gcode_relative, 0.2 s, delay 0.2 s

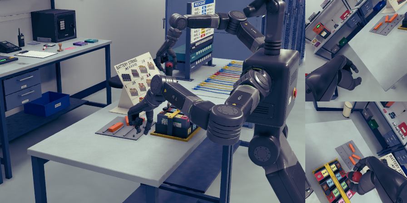R 494 -155 308, -29 -13 -95, 87 39 -31, 38, tips 15 20 124, 24 73 125, 7 74 125, -10 40 65, -21 39 58. L 366 372 201, 0 0 -100, -99 17 0, 6, tips 16 -32 124, 16 -62 126, 6 -43 74, -10 -40 66, -22 -39 59. Base. Camera -306 1658 792, 42 -85 -31, -90 -44 0

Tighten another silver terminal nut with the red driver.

T1 G91 G1 X-1.2 Y-0.4 Z-0.1 A-0.1 B0.1 C23.8 S38.4
T1 M100 (little) -0.1 1.0 0.6
T2 G91 G1 X0.0 Y0.0 Z0.0 A0.0 B0.0 C0.0 S6.2
